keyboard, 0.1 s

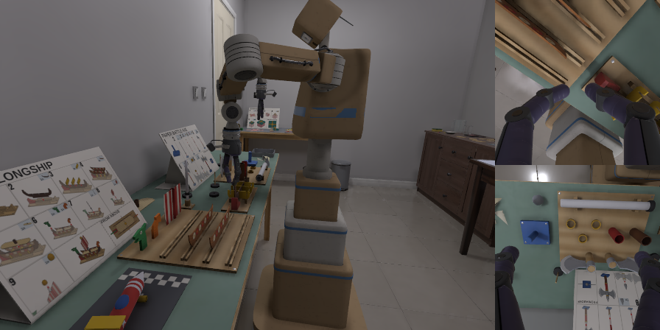R 75 109 1528, 0 100 0, -18 0 -98, 126, tips 0 -74 146, 0 74 147. L -52 284 891, 0 100 0, -52 0 85, 16, tips 0 17 146, 0 -17 147. Base. Camera 423, 0 25 97, 100 -2 0

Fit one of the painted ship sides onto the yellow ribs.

L> f3 s14 q4 x1
